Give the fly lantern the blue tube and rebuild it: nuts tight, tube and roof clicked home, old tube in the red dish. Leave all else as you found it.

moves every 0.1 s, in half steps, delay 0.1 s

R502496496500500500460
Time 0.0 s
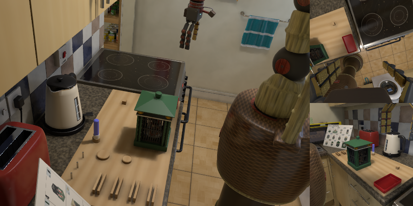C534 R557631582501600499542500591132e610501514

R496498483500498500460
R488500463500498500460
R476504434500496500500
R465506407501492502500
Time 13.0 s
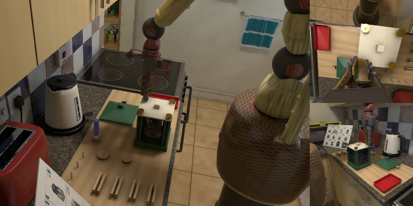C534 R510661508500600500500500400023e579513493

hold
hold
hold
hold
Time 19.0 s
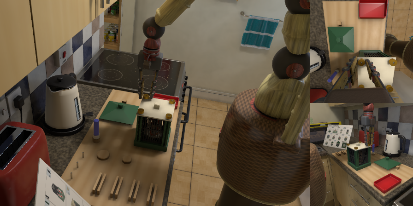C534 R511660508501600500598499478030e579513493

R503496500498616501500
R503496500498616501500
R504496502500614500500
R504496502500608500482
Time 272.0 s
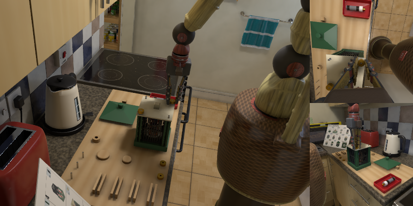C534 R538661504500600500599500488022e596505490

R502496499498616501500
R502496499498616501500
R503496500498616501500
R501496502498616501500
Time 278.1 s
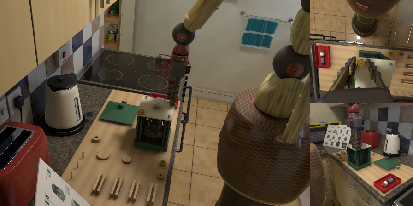C534 R538661503500600500497500400036e595505490

hold
hold
R503480500501484502504
R503464497501466502500
R502448483500442500500
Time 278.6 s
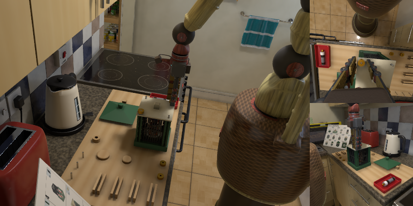C534 R538660503500600500501500400036e596505490

R499446462500420500500
R494464430500406500500
R489484402500400500500
R486496389499400498500
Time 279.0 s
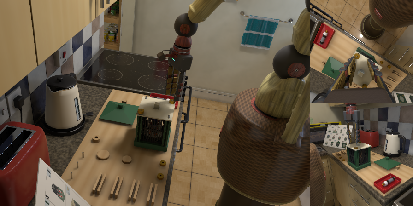C534 R537651496499600500551501414040e603501486

R485498388499400498500
R488498391499398498500
R490500394498398501500
R493514407497396500500
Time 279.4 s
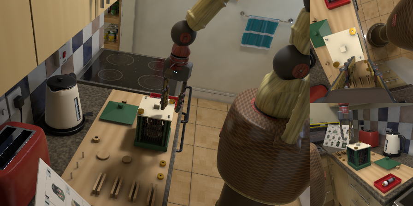C534 R533651472500600501595500470040e601501478

R496536423497396500500
R498566450497396500500
R501590473498396501500
R505604491498396501500
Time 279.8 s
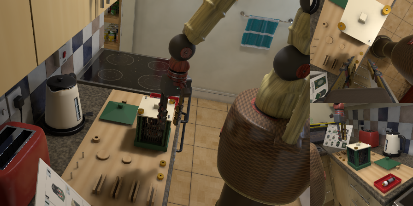C534 R532658456500600501590499544040e594505471

R506608498498400501500
R508606501498408501500
R507598499498420501500
R506580501500450503500
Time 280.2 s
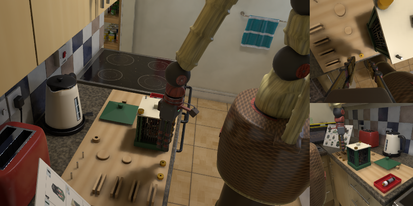C534 R532680454501600500539500592040e578517467

R504560502500478503500
R504530502
R504508502
R504498502500500500500
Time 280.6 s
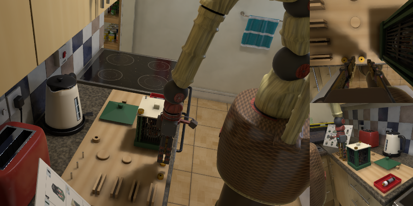C534 R532694454500600500516500599040e570526464

hold
hold
hold
hold
R501512502
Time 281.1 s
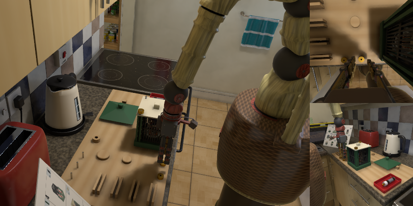C534 R533694454500600500516500599040e569526464

R501526502
R503536503
R501532502
R503520500
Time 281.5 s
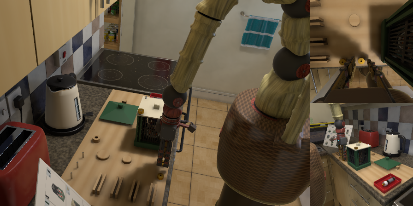C534 R532699454501600500516500599040e566530464

hold
hold
R504494502500500500472
hold
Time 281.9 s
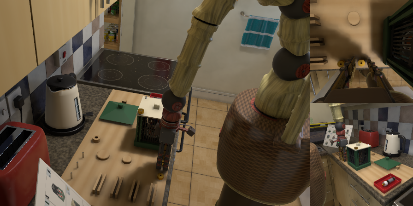C534 R532702454500600500516500599040e564533463

hold
hold
hold
hold
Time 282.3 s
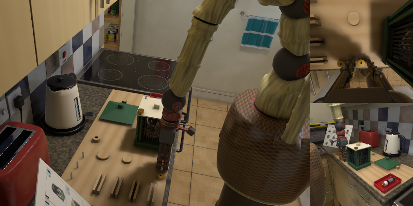C534 R532702454501600500516500599034e564533463

hold
hold
hold
hold
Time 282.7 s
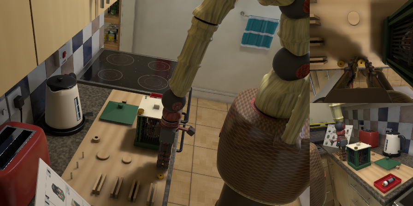C534 R532701454501600500516500599022e564533463

hold
hold
R503484500500486503500
R503468500500466503500
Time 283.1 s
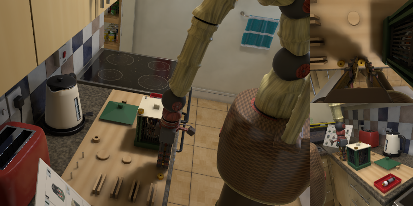C534 R532702454501600500516500599022e564533463

R504446502500442500500
R503430503502422499500
R500418503500408500500
R501414502502402499500
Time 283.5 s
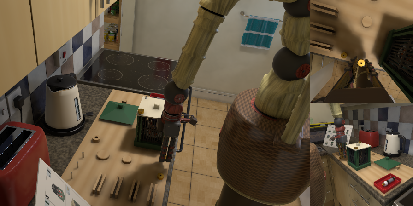C534 R532692455500600500478500598022e571525465

R500412503503400500500
R500414503503398500500
R500412503500398500500
R500412503502398499500
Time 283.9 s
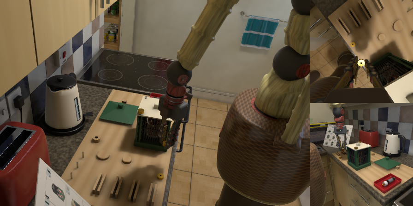C534 R532675455499600500419499559022e582514468

R500414503502398499500
R501418507502398499500
R503426516500398500500
R503438529500398500500
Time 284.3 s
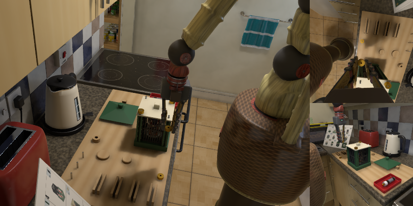C534 R532657456500600500401500490022e594505471

R504458546501398502500
R508476560503400500500
R509490570503404500500
R509496570503410500500
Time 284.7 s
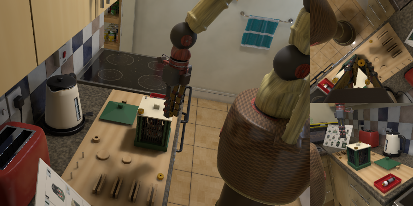C534 R532648464500600499433499426022e602501476

R509500558501430502500
R506498539501452502500
R505498519503474500500
hold
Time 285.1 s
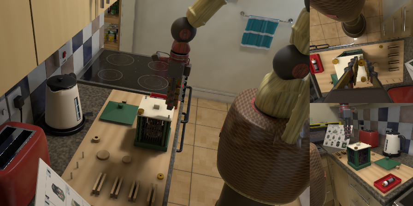C534 R533648476500600499478499403022e603500480

R503498500
hold
hold
hold
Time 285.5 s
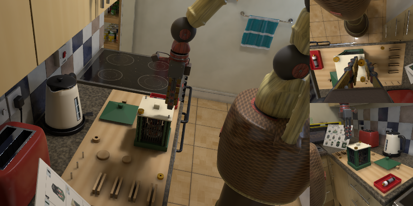C534 R533649476500600500482500402022e603500480

hold
hold
R504512502
R506530501
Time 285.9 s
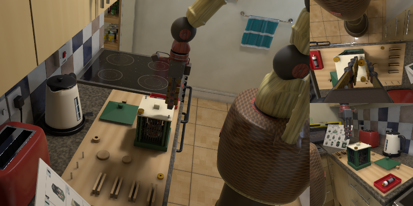C534 R533649477500600500482500402022e603500480

R506536501
R503530500
R504524502
R506522501
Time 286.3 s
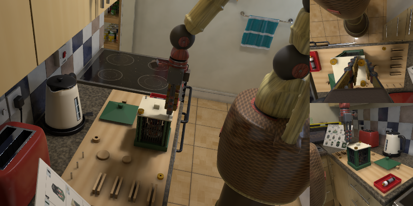C534 R533655477500600500482500402022e598503479

R506512501
hold
hold
hold
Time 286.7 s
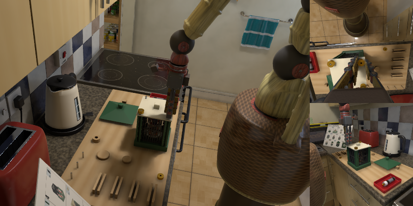C534 R534659476500600500482500402022e596504479

R504504502
R504510502
R504512502
R504510502
hold
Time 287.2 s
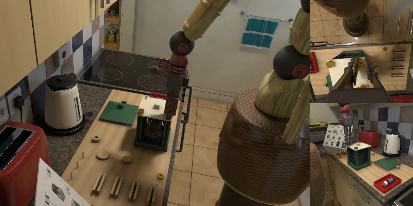C534 R534660476500600500482500402022e594505479

R504508502
R504502502
R504494502
R504492502
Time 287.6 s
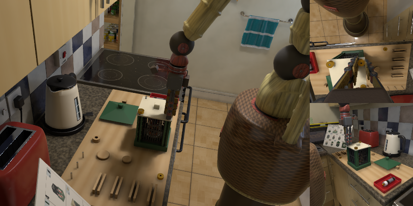C534 R534660476500600500482500402022e594505479

hold
hold
R504494502500546500500
R504496502500592500500
